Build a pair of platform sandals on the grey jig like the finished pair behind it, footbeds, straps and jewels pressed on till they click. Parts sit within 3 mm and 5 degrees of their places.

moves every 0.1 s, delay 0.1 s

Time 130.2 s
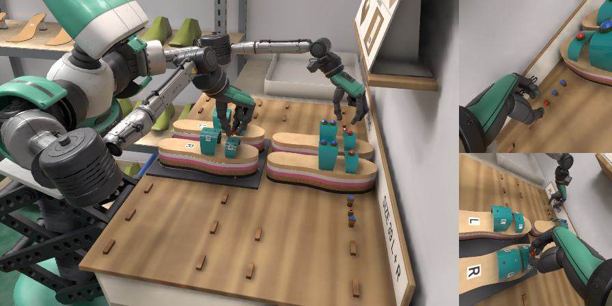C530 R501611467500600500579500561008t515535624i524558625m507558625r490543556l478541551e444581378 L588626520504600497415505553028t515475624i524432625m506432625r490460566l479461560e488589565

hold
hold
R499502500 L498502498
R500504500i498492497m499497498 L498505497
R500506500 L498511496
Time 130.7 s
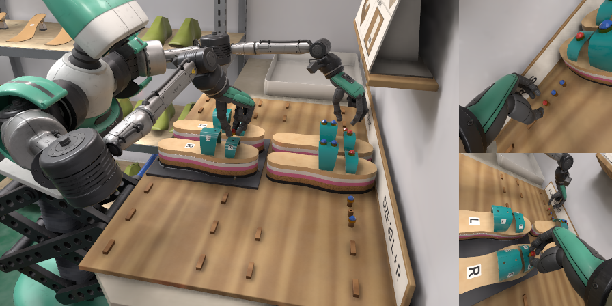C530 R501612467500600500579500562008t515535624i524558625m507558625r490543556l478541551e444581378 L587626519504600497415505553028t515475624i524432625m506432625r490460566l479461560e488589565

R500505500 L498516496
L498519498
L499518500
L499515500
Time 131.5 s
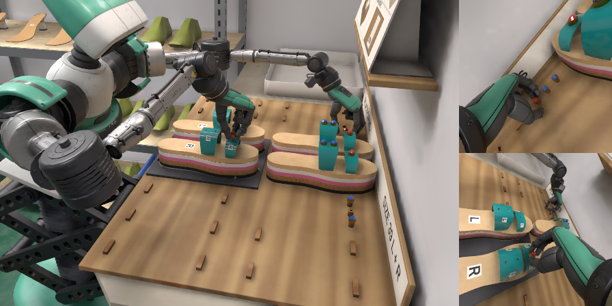C530 R501613467500600500579500562007t515535624i524558625m506558625r490543556l478541551e444582378 L587636518504600497415505553028t515475624i524432625m506432625r490460566l479461560e488594566

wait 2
R501501500 L500500500
R501502499 L500496500
R500503499 L500493500
R499503500 L500492500
R499504500 L499494500
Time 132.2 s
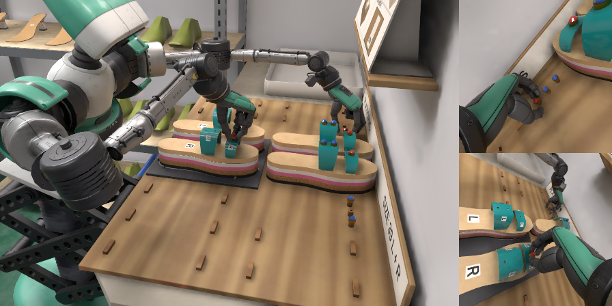C530 R502614467500600500579500562007t515535624i524558625m506558625r490543556l478541551e444582377 L587635518504600497415505553027t515474624i524432625m506432625r490460566l479461560e488593566

R500504500
R500504500
hold
hold
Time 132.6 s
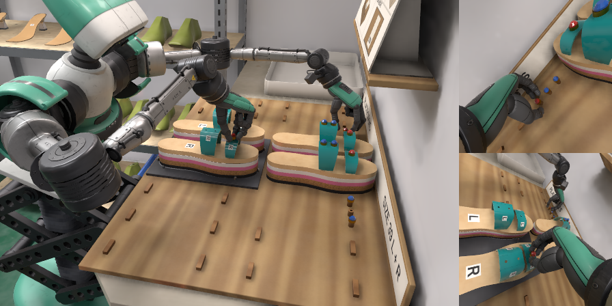C530 R501615467500600501579500562007t514535624i524558625m506557624r490543556l478541551e444583377 L587633518504600497415505553027t515474624i524432625m506432625r490460566l479461560e488593566

R499500499 L502501500t500496500i500505500m500504500
R499498499
R498498498 Lt500496500i500505500m500504500
R497499498 Lt500496500i500505500m500504500
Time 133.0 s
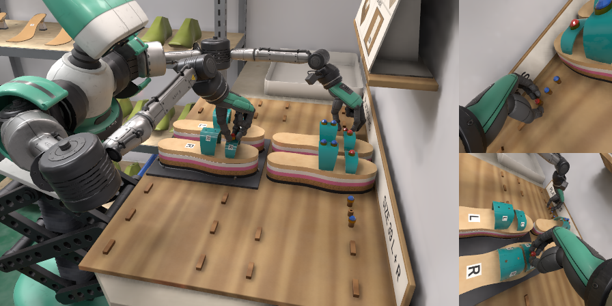C530 R501614467500600500579500562007t514535624i524558625m506557624r490543556l478541551e444582377 L587634518504600497415505553021t515472624i524436625m506435625r490460566l479461560e488593566

R497500499 Li500505500m500504500
R499501500 Lt500497500i500505500m500504500
R501501501 Lt500496500i500504500m500504500
Lm500504500
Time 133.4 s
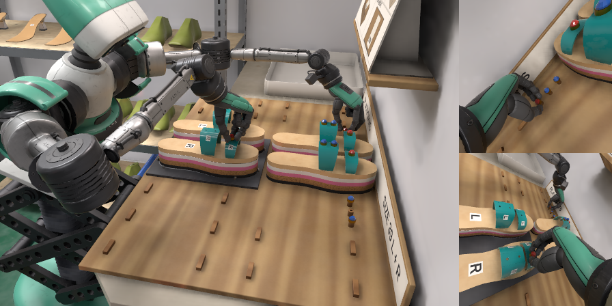C530 R500614466500600500579500562007t514535624i524558625m506557624r490543556l478541551e443583377 L587633518504600497415505553012t515468624i524441625m506440625r490460566l479461560e488593566

R501501502 Lt500499500m500500499
R501501502 Lt501495498i499503499m500501499r500500499l500500499
R502501501 Lt501491497i498505498m500503498r500500497l501500497
R502501501
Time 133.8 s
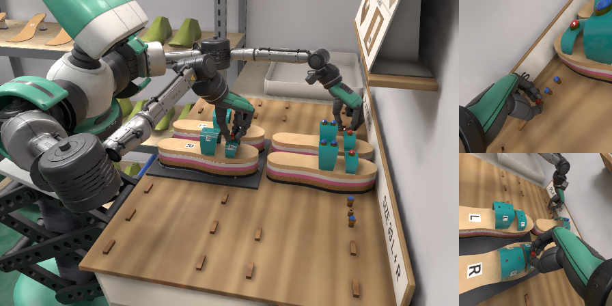C530 R501614467500600500579500562007t514535624i524558625m506557624r490543556l478541551e444583377 L587633518504600497415505553010t515467624i524443626m506441625r490460566l479461560e488593566

Lt501494498i499504498m500503499r500500497l501500497
R501501501 Lr500500497l500500497
R500501500 Lr500500497
Lr500500497l500500498
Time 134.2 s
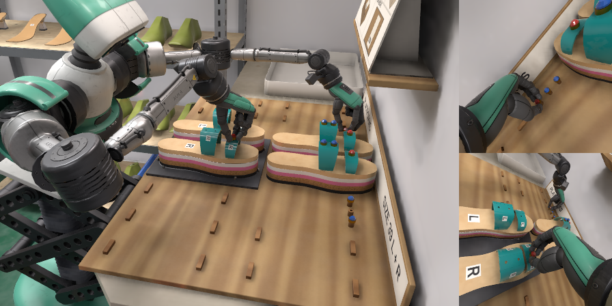C530 R502615467500600500579500562007t514535624i524558625m506557624r490543556l478541551e444583378 L587634518504600497415505553008t515466624i524443625m506441625r490460562l479461556e488593566

Li499503499r500500497l501499498
hold
hold
Rt502505499i499496499m500499500 L500498500t500494499r500499499l500499499
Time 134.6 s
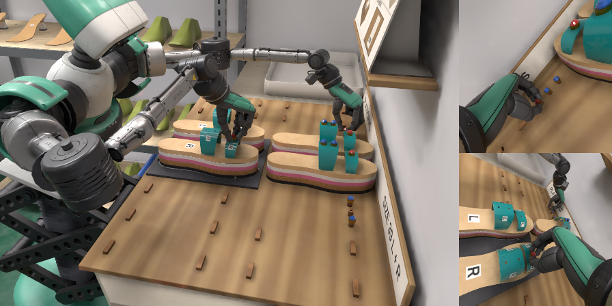C530 R501615467500600500579500562007t514535624i524558625m506557624r490543556l478541551e444583378 L587634518504600497415505553009t515466624i523443625m506441625r490460559l479460553e488593566

R499501499t500499500i500499500m500499500 L500496500
Ri500501500m500501500 L500494500
R499500500t500498500i500501500m500502500 L500492500r499499499l499499499
R500497500t500498500i500502500m500503500 L500493500
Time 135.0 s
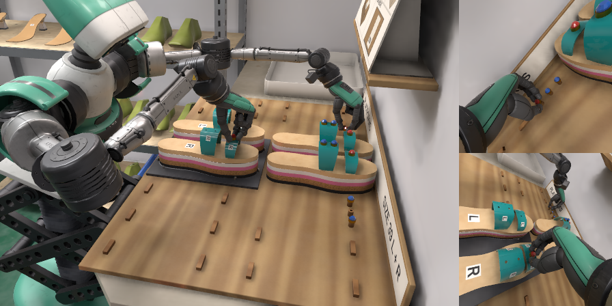C530 R501615467500600500579500562009t514534624i524559626m506558625r490543556l478541551e444583378 L587632518504600497415505553009t515466624i523443625m506441625r491459558l479459552e488592565

R500493500t500497500i500503500m500503500 L500495500
R502488502t500497500 Lt501494498i500503499r500499499
R505487504t501498500i500502500m500502500r500499502l500500503
R509492507m500502500r500498506l500499503
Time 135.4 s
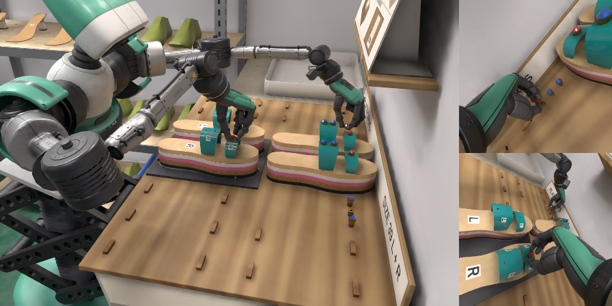C530 R502612467500600500579500561016t514531624i524562626m506561625r490543556l478541551e444582378 L587630518504600497415505553009t515466624i523443625m506441625r490458557l478458551e488592565

R511499508i499501500r500499504l501498506
R508505506l500499503 L500500500
R503508502i500501500r500500502
R500509500l500500502
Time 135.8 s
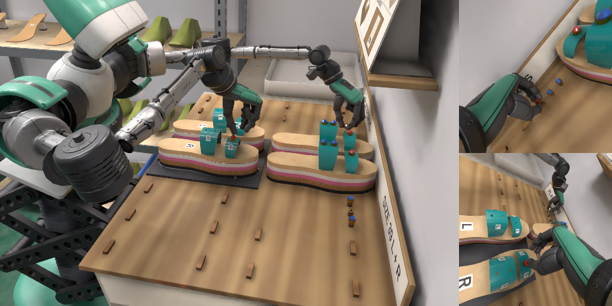C530 R506611470500600500579500562018t515530624i523563626m506563625r490541561l478540556e448581381 L587630518504600497415505553008t515466624i524443625m506441625r490458557l478458551e488592565

R500510500r500500502
Rt500498501r500500502
Rr500500502l501500501
Rr500500502l501500501
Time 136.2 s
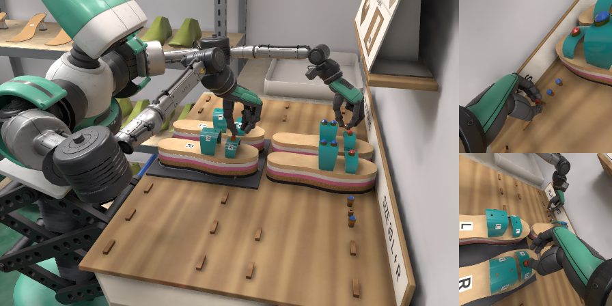C530 R506612470500600500579500561018t515531624i524564626m506563625r490541563l478540558e448582381 L587630518505600497415505553008t515466624i524443625m506441625r490458557l478458551e488592565

Rt501498501
R500509499r500499501l500499501
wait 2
Rt501497501
hold
L502500500
hold
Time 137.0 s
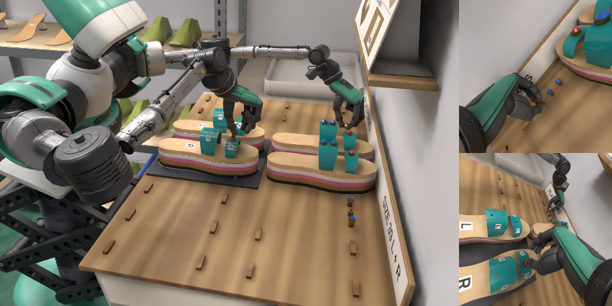C530 R506612470500600500579500562018t515531624i524564626m506563625r490540566l478539559e448582382 L587630518504600497415505553008t515466624i524443625m506441625r490458557l478458551e488592565

hold
Rt501496502
hold
R500507500t501496501 L501498500
R500502500 L501492500
R502497498e498496499 L493487497500501500500e497491508
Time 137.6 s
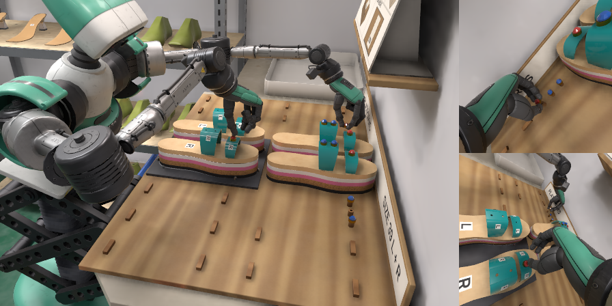C530 R506612470500600500579500562018t515531625i524564626m506563625r490540566l478539559e448582382 L588629518504600497415505553008t515466624i524443625m506441625r490458557l478458551e488591565

R504493495t501496501 L477486493500503500500
R511492487500502499500t500494500i500504500m500505500 L462485491500506500500
R522497477500506499500t499497500 L454486489500509501500t501493498m500503499r500499500l501500500
R533504468500510499500t499499499 L452487487501511501500t501492497i499504499m500504498r500499499
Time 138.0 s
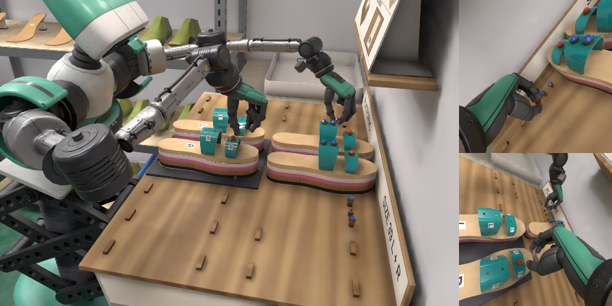C530 R510610467500600500580500560026t516525625i524566626m506566625r490540566l478539559e447581381 L577623515505600497418505558008t515466624i524443625m506441625r490458556l478458551e485589573

R538509462500511499500 L451488486501511502500t501491497e485495524
R539510461501510499500 L450487486500510502500m499505498e485494522
R539510461501510498500 L450487487500509502500
R539510462500510498500r500500501e500503500 L450487487501509502500i499505498
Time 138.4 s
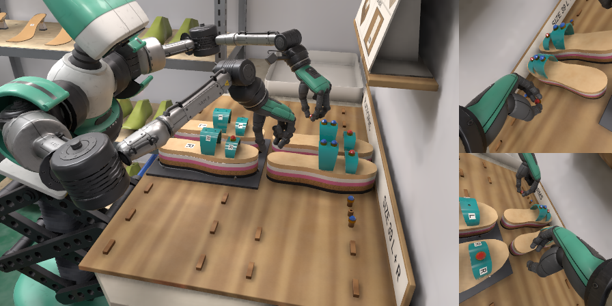C530 R526613451501600501588499547028t515525624i524568626m506568625r490540566l478539559e446583380 L556618509503600498428504569008t515465623i524443625m506441625r490457556l478458551e478587584

R539511461500510498500 L451486487501510501500
R539510461500510498500 L451486487500510501500
R539512462500511499500 L450488487500510502500
R540511462500511499500 L450488486501510502500
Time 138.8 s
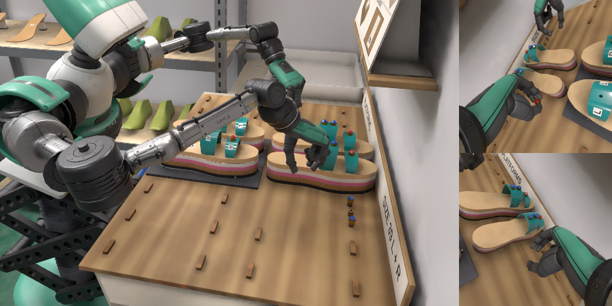C530 R543618435503600501594497534028t515525624i524568626m506568625r490540566l478539559e448585381 L535613504503600499438503578007t515465623i524444625m506442624r490457556l478458551e473586590

R540510462500510498500 L451488486501511502500
R538510464500510498500e515502516 L454489487501510502500e493494504
R534513468500510498500e514501517 L459493489500508502500
R526513476500508498500 L469498492500506501500
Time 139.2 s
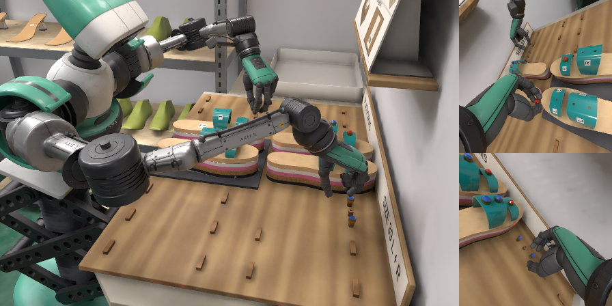C530 R559623419504600501598496519028t515525624i524568626m506568625r490540566l478539559e453587387 L515609498501600500449500586007t515465623i524444625m506442624r490457556l478458551e470584593

R515514486 L481503495
R507510494 L490504497
hold
R500500500
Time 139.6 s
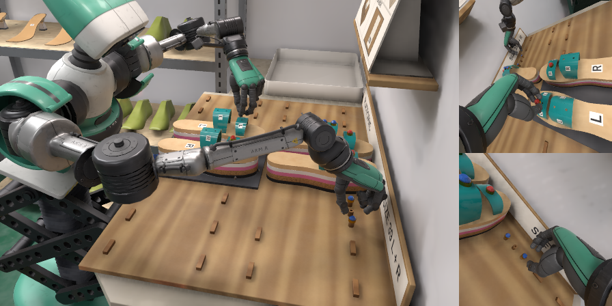C530 R565627413505600501599495514028t515525624i524568626m506568625r490540566l478539559e457589391 L508610496500600500453500588007t515465623i524444625m506442624r490457556l478458551e469584594

R500500500500500500500 L500500501
R500500500
L500500500
hold
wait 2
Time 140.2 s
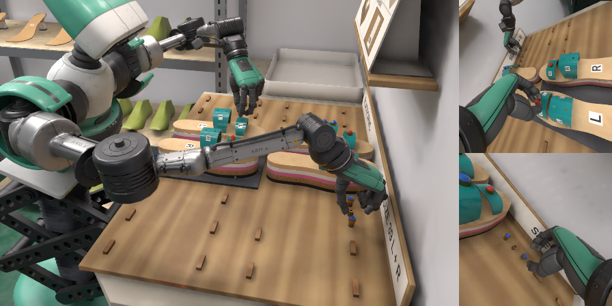C530 R565627413505600501599495514028t515525624i524568626m506568625r490540566l478539559e457589391 L508610496500600500453500588007t515465623i524444625m506442624r490457556l478458551e469584594

hold
hold
L499500500
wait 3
R499501501 L499501500
R499504503 L499503499
R499508504 L499505499
R499512505 L499505500
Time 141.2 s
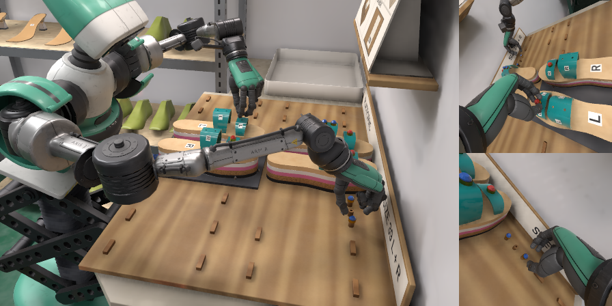C530 R565629414505600501599495514028t515525624i524568626m506568625r490540566l478539559e457590391 L508611496500600500453500588007t515465623i524444625m506442624r490457556l478458551e468584594

R499514503
R500513501 L500500500
R500510500
R500507500
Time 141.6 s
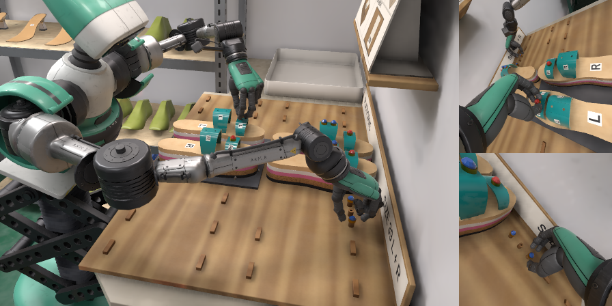C530 R565634415505600501599495514028t515525624i524568626m506568625r490540566l478539559e457592391 L508612496500600500453500588007t515465623i524444625m506442624r490457556l478458551e468585595

hold
hold
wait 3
R499499501
hold
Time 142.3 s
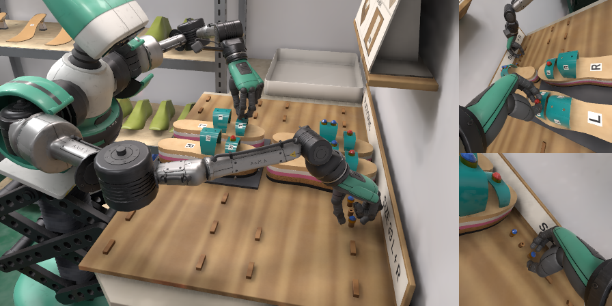C530 R565636415505600501599495514028t515525624i524568626m506568625r490540566l478539559e457593391 L508612496500600500453500588007t515465623i524444625m506442624r490457556l478458551e468585595

hold
hold
Rt500505500i500494500m500496500 L500500500
L501501500
Rt500505500i500494500m500496500 L501502500
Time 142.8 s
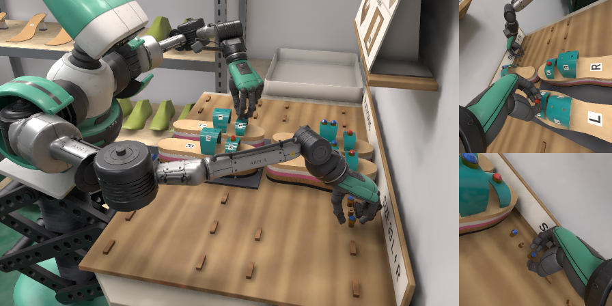C530 R565635415505600501599495514023t515527624i524565626m506566625r490540566l478539559e456593391 L508612496500600500453500588007t515465623i524444625m506442624r490457556l478458551e468585595

Rt500504500i500494500m500496500 L500503500
Rt500504500i500494500m500496500 L499503500
Rt500504500m500496500 L499503500
Rt500504500m500496500
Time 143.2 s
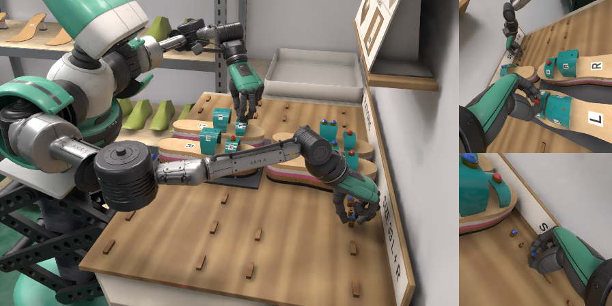C530 R565635415505600501599495514012t515533624i524558626m506561625r490540566l478539559e456593391 L508613496500600500453500588007t515465623i524444625m506442624r490457556l478458551e468585595

Rt500502500m500496500
Rt500502499i499497499m501500500
Rt501506498i499495498m500499499r500500498l501501499
Rt501509497i499494498m500498498r500500497l501501497
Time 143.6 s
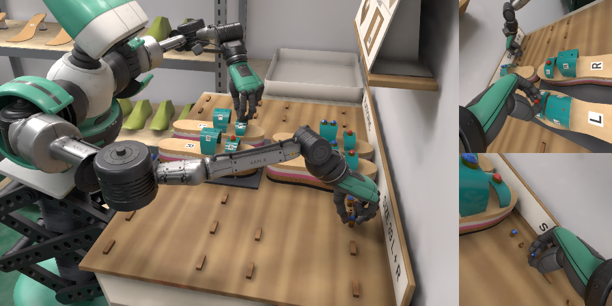C530 R565635415505600501599495514010t515533624i524557626m506559625r490540566l478539559e457593391 L508613496500600500453500588007t515465623i524444625m506442624r490457556l478458551e468585595

Rm500497499r500500497
Rm500497499r500500497l501500497
R499497500r500500497 L500501501
R499496500r500500497l500500498 L501500501
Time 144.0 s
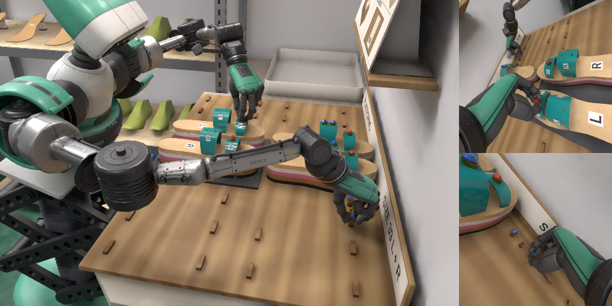C530 R565635415505600501599495514008t515535624i524556626m506559625r490540562l479539556e457593391 L508613496500600500453500588007t515465623i524444625m506442624r490457556l478458551e468585595

R500494500 L501500502
R500492500m500496498r500501497l500500498
R500492500t501508498i498494498l500501498 L501501501
R500495500r500501497l500501498
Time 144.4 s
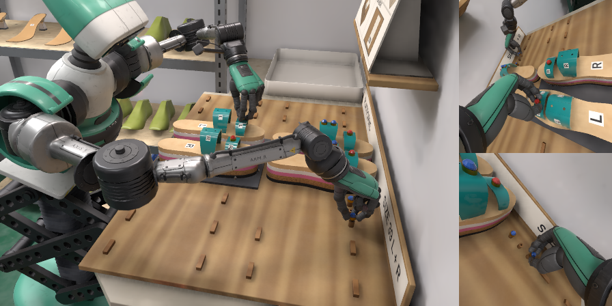C530 R565633415505600501599495514008t515535624i524556626m506559625r490540559l479540554e456592391 L508613496500600500453500588007t515465623i524443625m506442625r490457556l478458551e468585595

Rl500501498 L500502501t500492498i499505499
Rt502509497r500501498 L499502500
Rt502510497l500501499
Rr500501499
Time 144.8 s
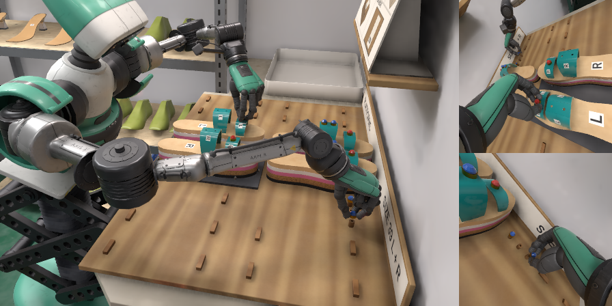C530 R565632415505600501599495514008t515535624i524556626m507559624r490541557l478541551e457592391 L508613496500600500453501588007t514465624i524444625m506442625r490457556l478458551e468585595

Rr499502499
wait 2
Rt502511497i499494498m499496498 L500500501
L499498502
L499498503
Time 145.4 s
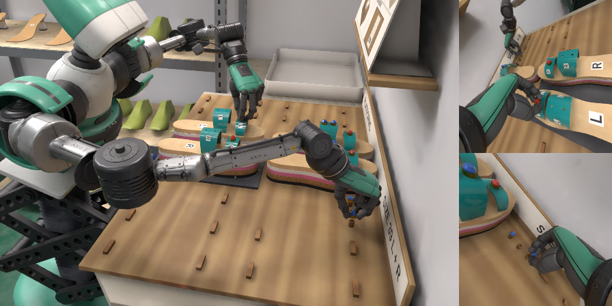C530 R565632415505600501599495514007t515535624i524556626m506559624r490543556l478542551e457592391 L508613496500600500453500588007t514465624i524444625m506442625r490457556l478458551e468585595

L499499503
L499500502
L499502502
L499502501
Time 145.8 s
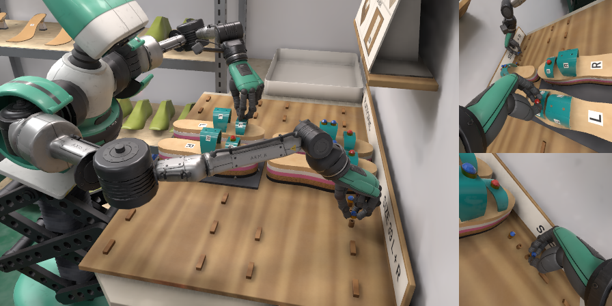C530 R565632415505600501599495514007t515535624i524556626m506559624r490543556l478542551e457592391 L508613497500600500453500588007t514465624i524443626m506441625r490457556l478458551e468585595

L500501500i498506498
L500501500
L500501500
L501501499
